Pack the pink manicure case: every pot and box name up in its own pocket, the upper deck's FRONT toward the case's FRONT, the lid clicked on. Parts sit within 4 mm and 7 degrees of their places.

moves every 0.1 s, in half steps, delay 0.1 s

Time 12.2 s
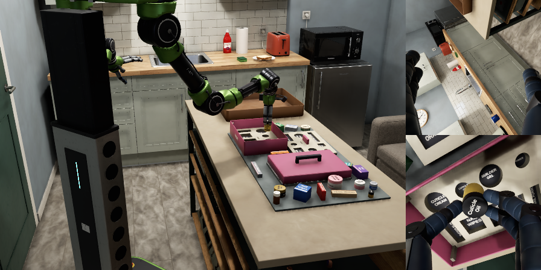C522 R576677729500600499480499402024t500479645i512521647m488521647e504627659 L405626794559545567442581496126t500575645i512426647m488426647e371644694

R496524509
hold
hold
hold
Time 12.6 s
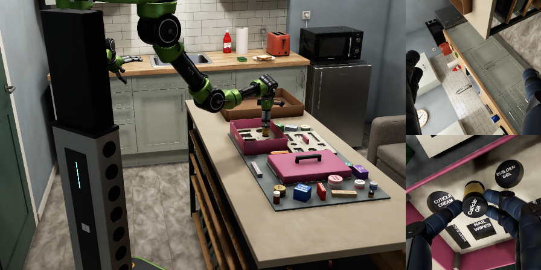C522 R575683733500600500482500402024t500479645i512521647m488521647e505625662 L405626794559545567442582496126t500575645i512426647m488426647e371644694

hold
hold
R499498497
hold
R499498497
R499498497
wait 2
R498502499497500501500
R497506501494500501500
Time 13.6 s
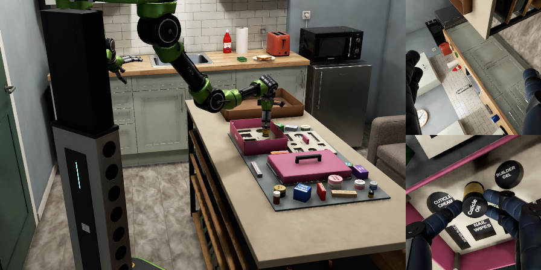C522 R575683733500600500482500402024t500479645i512521647m488521647e505625661 L405626794559545567442582496126t500575645i512426647m488426647e371644694

R497510501
R498514499
R498520499
R498524499
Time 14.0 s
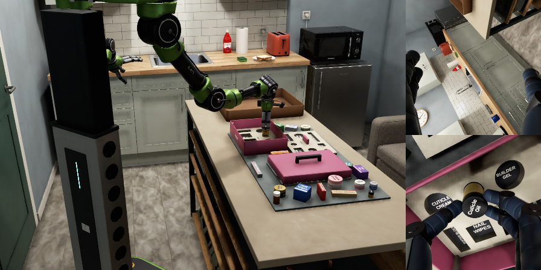C522 R575685733499600497482497402024t500479645i512521647m488521647e505624662 L405626794559545567442582496126t500575645i512426647m488426647e371644694

R498518499
hold
hold
hold
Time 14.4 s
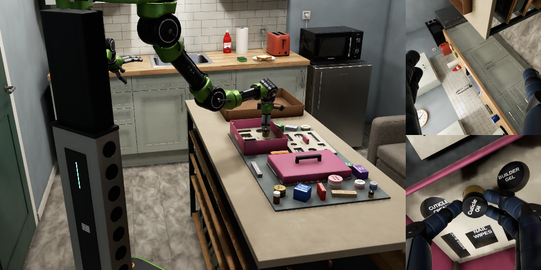C522 R575688733499600497482497402024t500479645i512521647m488521647e506624663 L405626794559545567442582496126t500575645i512426647m488426647e371644694

Rt500505498i500494498m500494498
Rt500502500i500498500m500498500
Rt500499500i500501500m500501500
Rt500498500i500503500m500502500
Rt500497500i500504500m500504500
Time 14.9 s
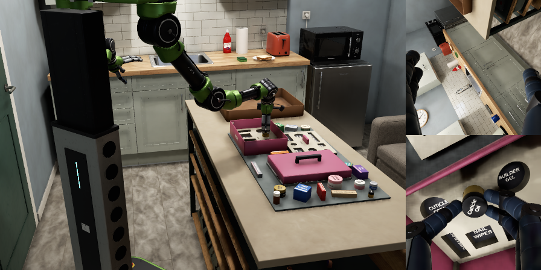C522 R575688733499600498482497402027t500478645i512522647m488522647e506624663 L405626794559545567442582496126t500575645i512426647m488426647e371644694

hold
hold
Rt500499500
R499496497t500499500
R500482493t500499500
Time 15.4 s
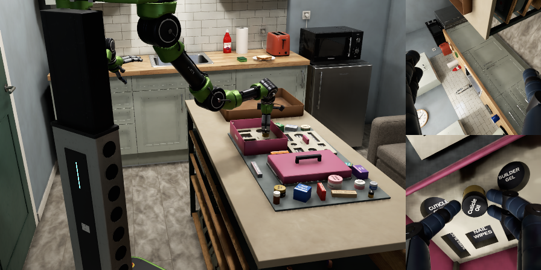C522 R575688733499600498482497402033t500475645i512525647m488525647e506624663 L405626794559545567442582496126t500575645i512426647m488426647e371644694

R502464482500504500500t500503500i500496500m500496500
R508444457500512500500t500503499i500497499m500497499
R515434425500522500500t500503500i500497500m500496500
R524446390500530500500i500498499m500497499
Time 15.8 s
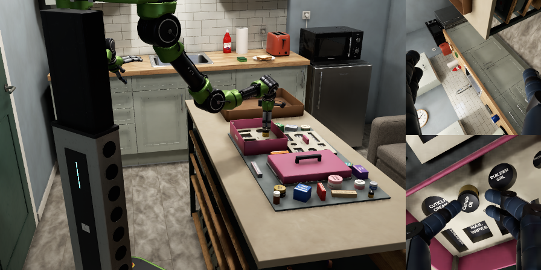C522 R576683731499600498480498402029t500476645i512523647m488523647e505626661 L405626794559545567442582496126t500575645i512426647m488426647e371644694

R531468363500538500500t500505499i500496499m500496499
R534488348500542500500t500501500i500499500m500499500
R535496342500544500500m500501501
R535498342500544500500t500498501
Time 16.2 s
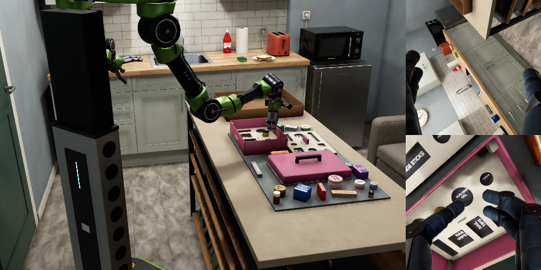C522 R582676706499600499457498410023t500480645i512520646m488520646e501632650 L405626794559545567442582496126t500575645i512426647m488426647e371644694

R535498342500544500500m500501500
R534498344498544499500
R535498342498544499500
R535498342498544499500
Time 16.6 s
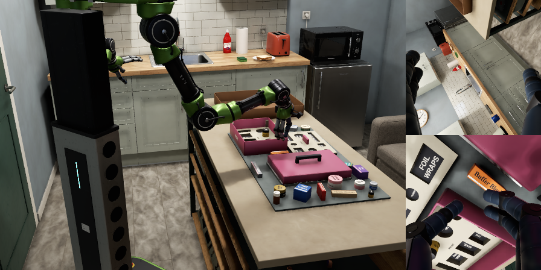C522 R587676683499600499437499422025t500478646i512521646m488521647e497636640 L405626794559545567442582496126t500575645i512426647m488426647e371644695

R535500342500544500500
R537498343499544497500
R534498344499544497500
R534498344498544499500
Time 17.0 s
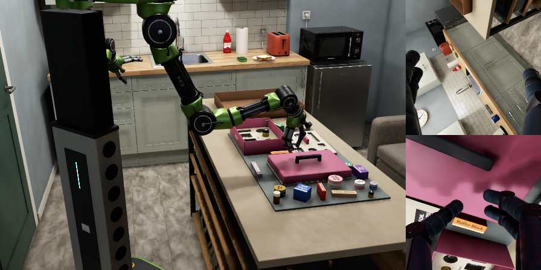C522 R594676652499600500417499444026t500478646i512521646m488521647e496637632 L405626794559545567442582496126t500575645i512426647m488426647e371644695

R534498344500544500500
R534498344500544500500
R537498343498544499500
R534502344498544499500
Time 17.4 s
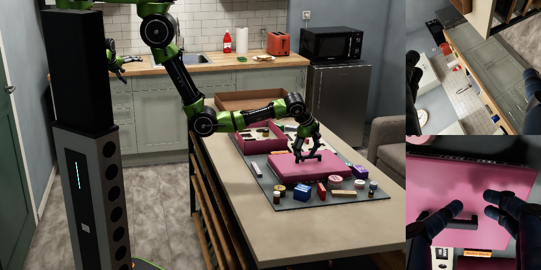C522 R601676625499600501405499468026t500478646i512521646m488521647e499636625 L405626794559545567442582496126t500575645i512426647m488426647e371644695

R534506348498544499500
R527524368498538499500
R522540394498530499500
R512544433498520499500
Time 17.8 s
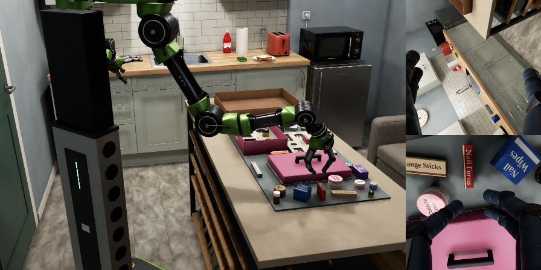C522 R606679600499600501400499492026t500478646i512521646m488521646e505633617 L405625794559545567442581496126t500575645i512426647m488426647e371644695

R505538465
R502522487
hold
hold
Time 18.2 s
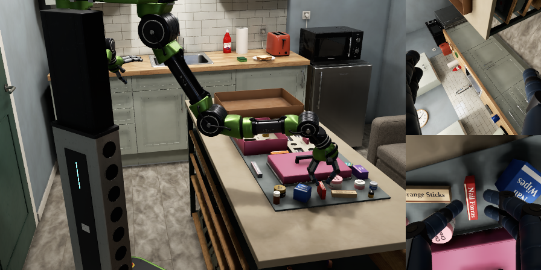C522 R608685593499600500400499498026t500478646i512521646m488521646e507631614 L405626794559545567442581496126t500575645i512426647m488426647e371644695

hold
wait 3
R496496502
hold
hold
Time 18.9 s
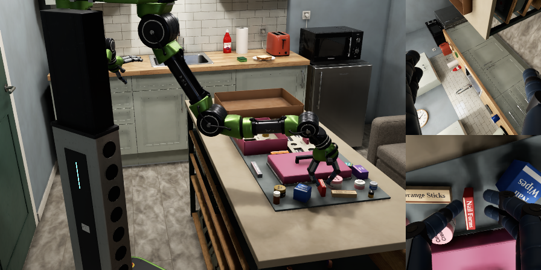C522 R608686593500600500400500498026t500478646i512521646m488521646e507631614 L405625794559545567442581496126t500575645i512426647m488426647e371644695

hold
R500498507501502498500
R503498517
R506498531500504500500
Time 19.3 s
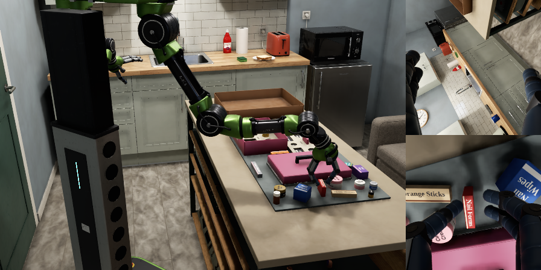C522 R608685594500600500400500499026t500478646i512521646m488521646e507631615 L405625794559545567442581496126t500575645i512426647m488426647e371644695

R508498537500506500500
R507498532
R504498522
hold
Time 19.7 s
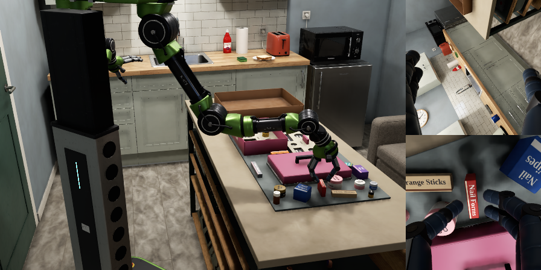C522 R610686600500600500400500502026t500478646i512521646m488521646e507631617 L405626794559545567442581496126t500575645i512426647m488426647e371644695

hold
hold
R498510499
R499522497
R499528497
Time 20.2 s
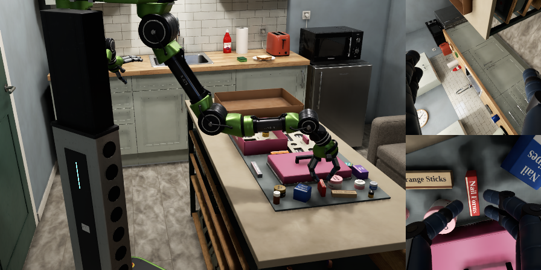C522 R610686601500600500400500502026t500478646i512521646m488521646e507631617 L405625794559545567442581496126t500575645i512426647m488426647e371644695

R498524496t500504500i500496500m500496500
R497516498t500505500m500495500
Rt500505500i500496500
Rt500505500i500496500m500495500
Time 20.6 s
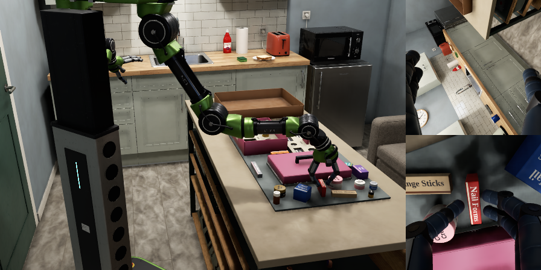C522 R610691600500600500400500502020t500481646i512518646m488519647e508631617 L405626794559545567442581496126t500575645i512426647m488426647e371644695

Rt500505500i500496500m500495500
Rt500505500i500496500m500495500
Rt500502500i500499500m500499500
Rt500505498i500497499m500497499
Rt500508496i500495498m500494497
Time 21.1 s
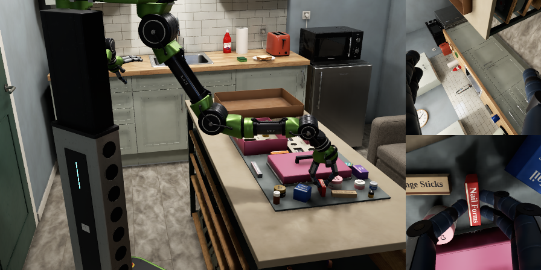C522 R610691600500600500400500502013t500485646i512515647m488515647e508631617 L405626794559545567442581496126t500575645i512426647m488426647e371644695

Rt500509496i500493497m500493497
R497494501
R495480504500498500500t500509497i500492498m500492498
R491460513500494500500
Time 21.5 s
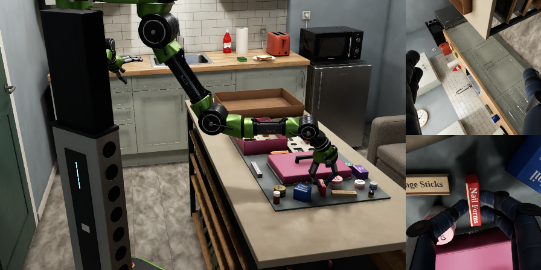C522 R610691600500600500400500502011t500486645i512515646m488515647e508631617 L405626794559545567442581496126t500575645i512426647m488426647e371644695

R478430536499482502500
R465406561499468504500
R449398589499454509500
R438406608498444511500
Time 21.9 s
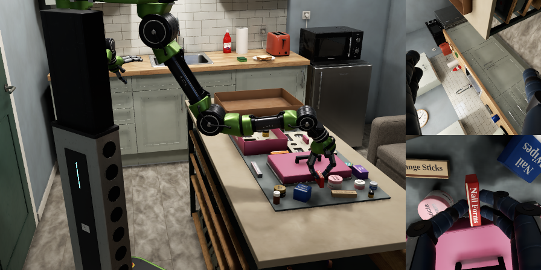C522 R608681605499600500400499493011t500486645i512515647m488514647e505632619 L405625794559545567442581496126t500575645i512426647m488426647e371644695

R431432625497436512500
R424458635497432512500
R423480641497428512500
R422492643494426513500
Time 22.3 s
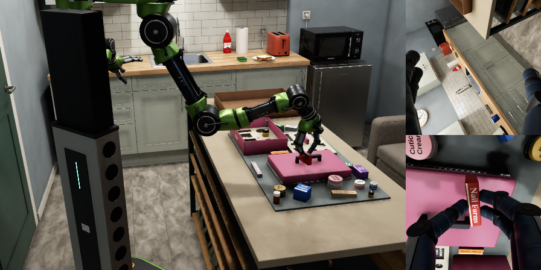C522 R597668625494600496409493459011t500486645i512515647m488514647e501635624 L405626794559545567442581496126t500575645i512426647m488426647e371644695

R420498644492426512500
R420500644493428510500
R419500643492428509500
R420498642492428509500
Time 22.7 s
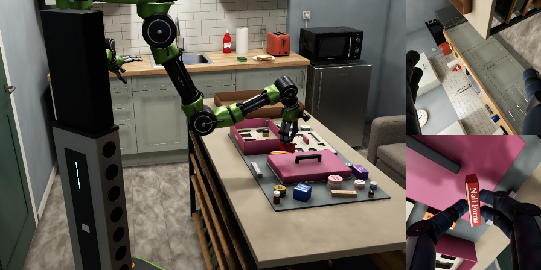C522 R584668650491599488436485425011t500486645i512515647m488514647e496637631 L405626794559545567442581496126t500575645i512426647m488426647e371644695

R419500643490426508500
R420500642489426505500
R421502640489428505500
R423506634489432502500
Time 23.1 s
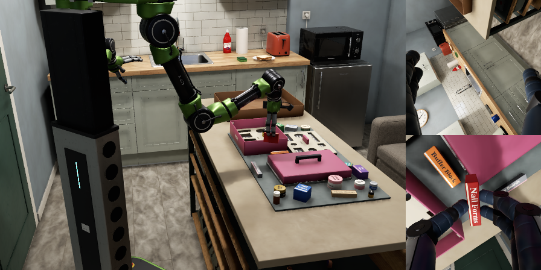C522 R571668675495597478474477406011t500486645i512515647m488514647e493637639 L405626794559545567442581496126t500575645i512426647m488426647e371644695

R434524615492442502500
R448544590494454501500
R467564555497470501500
R484574528
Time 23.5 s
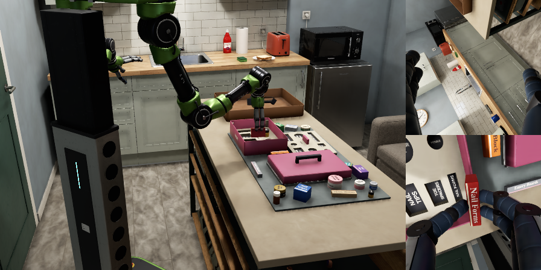C522 R559671696503596471509471405011t500486645i512515647m488514647e491636647 L405626794559545567442581496126t500575645i512426647m488426647e371644695

R493564507500494500500
R497546501
R498524499
hold
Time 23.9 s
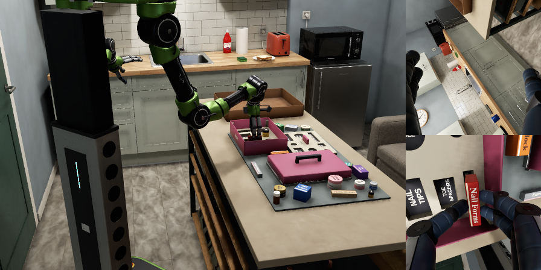C522 R557682699505595471516470406011t500486645i512515647m488514647e489637648 L405626794559545567442582496126t500575645i512426647m488426647e371644694

hold
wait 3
R499498497
hold
hold
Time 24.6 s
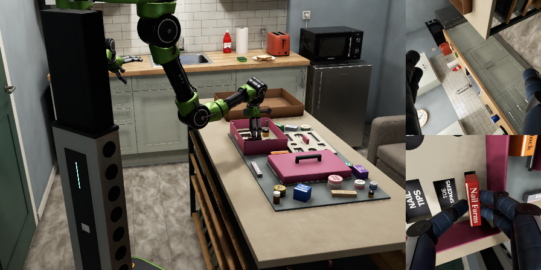C522 R557684699505596471516471406011t500486645i512515647m488514647e489637647 L405626794559545567442582496126t500575645i512426647m488426647e371644695

R500500500497500501500t500508497i500492496m500492496
R500502500492500502500
R500506500492500502500
R500508500493500500500
R501512498
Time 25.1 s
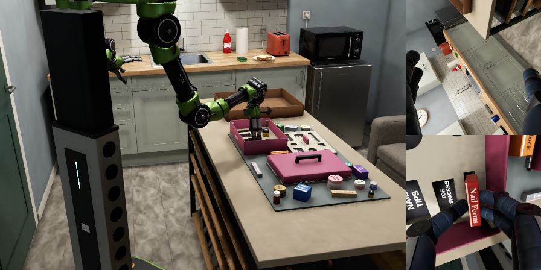C522 R558685699504595468517468407011t500486646i512514646m488514646e490636649 L405626794559545567442582496126t500575645i512426647m488426647e371644695

R499516497
R498514496
hold
hold
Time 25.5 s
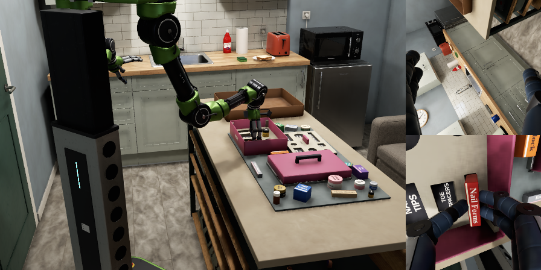C522 R558687699505594466516466407011t500486646i512514646m488514646e490636649 L405626794559545567442582496126t500575645i512426647m488426647e371644695

hold
Rt500504499i500497499m500496499
Rt500501500i500500501m500500501
Rt500499500i500502500m500502500
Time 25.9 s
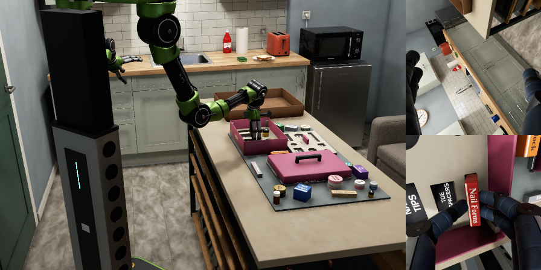C522 R558687699505594466516466407011t500486646i512514646m488514646e490636649 L405626794559545567442582496126t500575645i512426647m488426647e371644695

Rt500497500i500503500m500503500
Rm500503499
Ri500502500
Ri500500499m500501500
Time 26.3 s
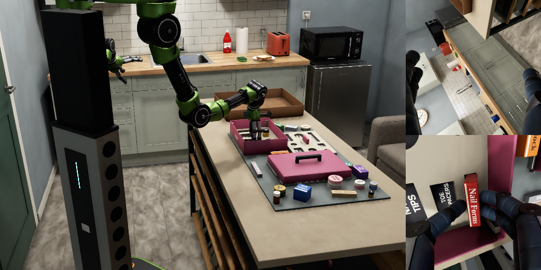C522 R558687699505594466516466407017t500482646i512517646m488517646e490637649 L405626794559545567442582496126t500575645i512426647m488426647e371644695

Ri500499500
R499490497m500499500
R505474493502502501500m500499500
R517452478503510499500t500491499i500508500m500507500
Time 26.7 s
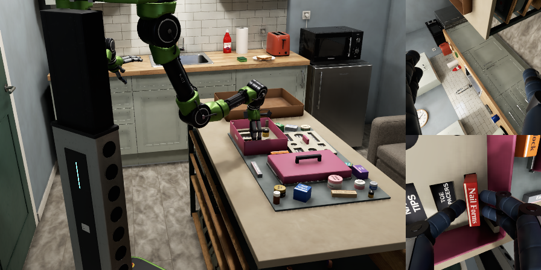C522 R558687699505594466516466407018t500482646i512517646m488518646e490637649 L405626794559545567442582496126t500575645i512426647m488426647e371644695

R533428455504522501500t500483499i500517500m500516500
R554428428507536500500t500479499i500521500m500520500
R574444403512548501500t500485500
R588470386513556499500i500509500m500509500
